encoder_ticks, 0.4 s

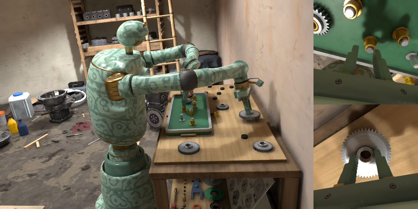R joints 108 10 -100 53 -121 94 -148, 698 -107 64, 22 -7 -97, -29 -96 0, 33. L joints 112 16 -95 108 142 -101 127, 382 4 84, -25 -2 -97, 10 -100 0, 29. Torso joints 212. Base. Camera 471 -1356 617, -16 92 -36, 99 13 -11
3281,2158,910,2648,674,3118,369,33,3317,2226,971,3278,3660,903,3494,29,212,0,0,2048

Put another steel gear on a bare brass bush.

3330,2242,939,2916,633,3184,472,23,3340,2390,982,3401,3669,860,3485,51,213,0,0,2048
